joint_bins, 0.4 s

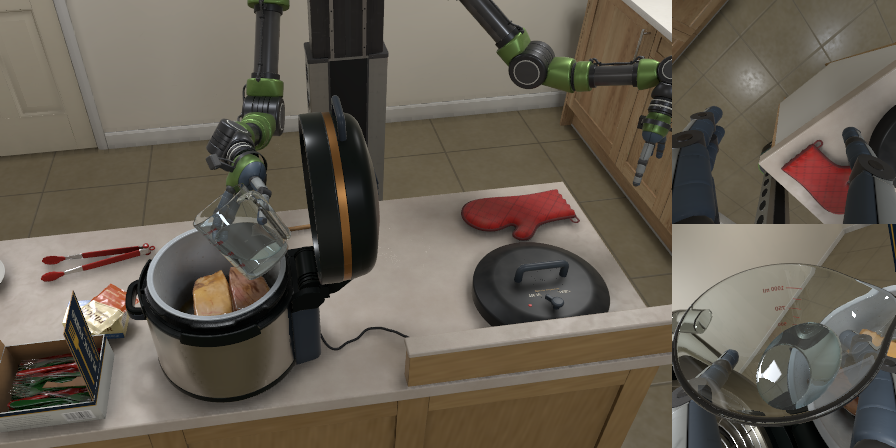R joints 14 29 90 61 -38 87, 830 -338 374, 91 -15 -38, -38 -67 -64, 111, tips 0 -61 146, 12 69 146, -12 65 147. L joints 53 42 64 42 -103 93, 523 676 174, 5 5 -100, 72 -70 0, 126, tips 0 75 145, 12 -74 147, -12 -74 147. Torso joints 761. Camera 1781 -280 1179, -75 9 -65, 14 99 -2

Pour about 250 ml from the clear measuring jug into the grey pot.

127 124 114 196 151 87 194 128 128 128 128 128 128 128 128 128 128 128 128 128 128 128 255 128 128 128 128 128 128 128 128 128 128
